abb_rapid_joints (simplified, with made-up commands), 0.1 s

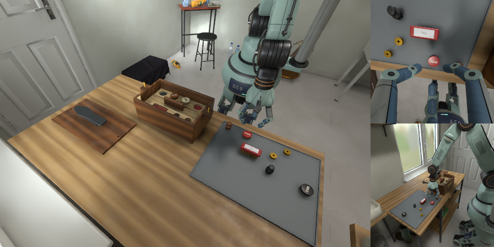R joints -16 19 125 5 24 124, 364 132 108, 3 9 -100, -38 -92 -9, 50, tips 0 -33 147, 29 17 146, -29 16 146. Torso joints 268. Base. Camera 888 145 561, -59 -36 -72, -53 85 1
MoveAbsJ [-16.3,19.4,125.1,4.8,24.5,124.1], v10, fine, tool0;
g_MoveTo 49.9;
Set_thumb [0.0,-32.7,146.7];
Set_index [28.6,16.7,146.3];
Set_middle [-28.7,16.2,146.3];
Set_torso [267.8];
Set_base [0.0,0.0,0.0];

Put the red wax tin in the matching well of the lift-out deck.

MoveAbsJ [-16.4,22.8,125.5,7.1,20.5,121.2], v200, fine, tool0;
g_MoveTo 49.8;
Set_index [28.2,16.3,146.2];
Set_middle [-28.9,16.2,146.3];
Set_base [-0.1,0.1,0.0];
